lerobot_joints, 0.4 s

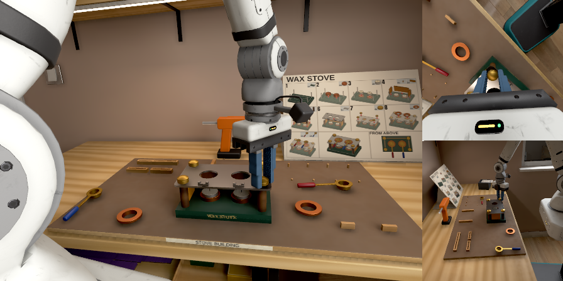R joints 20 23 127 0 29 105, 442 -140 103, 0 0 -100, -82 57 0, 24. Torso joints 587. Base. Camera -13 -204 329, 90 33 -30, 32 -94 -6
{"j1.pos": 20.0, "j2.pos": 23.1, "j3.pos": 127.4, "j4.pos": -0.4, "j5.pos": 29.5, "j6.pos": 105.1, "grip.pos": 22, "t1.pos": 586.7, "forward.pos": 0.0, "left.pos": 0.0, "turn_left.pos": 0.0}

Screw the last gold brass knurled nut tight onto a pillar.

{"j1.pos": 19.9, "j2.pos": 23.1, "j3.pos": 127.4, "j4.pos": -0.2, "j5.pos": 29.7, "j6.pos": 159.5, "grip.pos": 0, "t1.pos": 586.8, "forward.pos": -0.1, "left.pos": 0.0, "turn_left.pos": 0.0}
